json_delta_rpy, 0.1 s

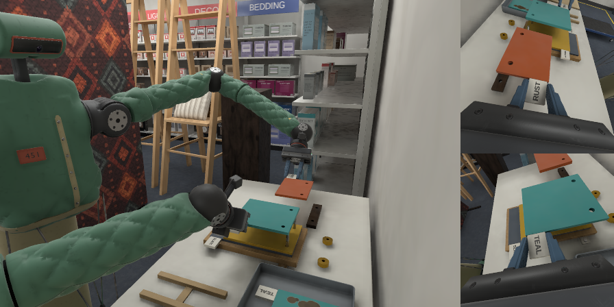R 680 253 108, -22 73 -65, 96 28 -1, 35. L 627 659 108, 22 -74 -63, -96 -29 0, 35. Camera 1125 -296 530, -61 73 -30, 77 64 -1

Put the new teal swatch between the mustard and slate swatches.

{"right": {"position": {"x": 0.6, "y": 3.6, "z": -5.8}, "grip": 0.23}, "left": {"position": {"x": -0.1, "y": 0.1, "z": 0.0}, "grip": 0.23}}
